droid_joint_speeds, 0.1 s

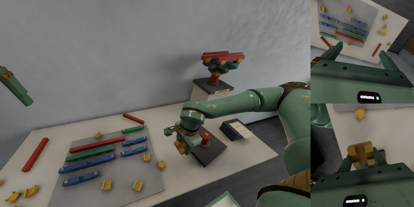R joints 96 65 -106 137 -131 95 -49, 328 -252 149, 0 -1 -100, 100 6 0, 58. L joints 142 41 -116 90 163 -119 84, 471 250 440, 0 0 -100, 0 100 0, 110. Torso joints 349. Base. Head -23 38. Camera 142 -34 599, 73 -31 -62, -39 -92 0

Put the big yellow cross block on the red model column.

[0.16, 0.55, -0.04, -0.39, 0.18, 0.01, -1.08, 0.57, 0.00, 0.00, 0.00, 0.00, 0.00, 0.00, 0.00, 0.00, 0.000, 0.000, 0.000, 0.00, 0.00, 0.00]
